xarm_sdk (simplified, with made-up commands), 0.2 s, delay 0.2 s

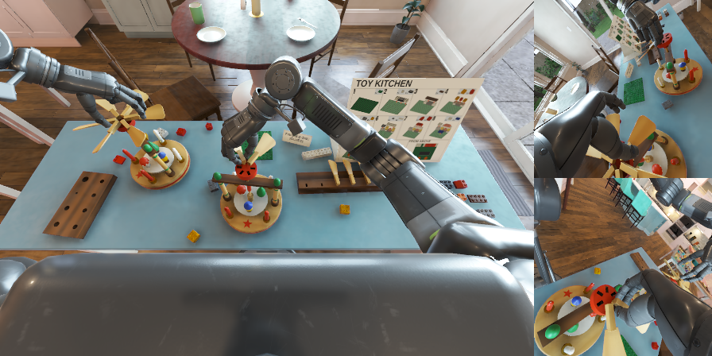R 344 70 278, -1 6 -100, -40 91 6, 7, tips 14 36 124, 24 57 125, 6 58 125, -10 43 56, -22 42 51. L 432 381 332, 1 0 -100, -43 90 0, 74, tips 15 -2 125, 24 -92 126, 6 -92 126, -10 -40 66, -21 -39 60. Base. Head 0 62. Camera 57 3 705, 47 0 -88, 0 -100 0
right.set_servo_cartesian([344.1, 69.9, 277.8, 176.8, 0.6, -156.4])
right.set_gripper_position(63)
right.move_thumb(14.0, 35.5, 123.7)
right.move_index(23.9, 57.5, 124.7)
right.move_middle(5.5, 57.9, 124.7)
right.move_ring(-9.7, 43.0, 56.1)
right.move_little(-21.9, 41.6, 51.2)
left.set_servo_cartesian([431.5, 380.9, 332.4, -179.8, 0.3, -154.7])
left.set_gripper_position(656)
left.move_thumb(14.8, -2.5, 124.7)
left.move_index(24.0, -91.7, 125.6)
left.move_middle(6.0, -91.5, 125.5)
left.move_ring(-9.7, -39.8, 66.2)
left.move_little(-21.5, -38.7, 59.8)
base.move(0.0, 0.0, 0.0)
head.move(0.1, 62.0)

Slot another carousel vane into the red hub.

right.set_servo_cartesian([350.7, 71.6, 279.4, 177.2, 0.7, -158.4])
right.set_gripper_position(113)
right.move_thumb(13.9, 32.7, 123.7)
right.move_index(23.4, 61.4, 125.0)
right.move_middle(6.7, 60.4, 124.8)
right.move_ring(-9.9, 42.3, 55.6)
right.move_little(-21.3, 40.8, 52.0)
left.set_servo_cartesian([432.0, 381.0, 332.3, -179.8, 0.3, -154.7])
left.set_gripper_position(661)
left.move_thumb(14.8, -1.8, 124.9)
left.move_index(23.9, -91.8, 125.6)
left.move_middle(6.0, -92.0, 125.5)
left.move_little(-21.3, -38.6, 59.8)
base.move(-0.1, 0.0, 0.0)
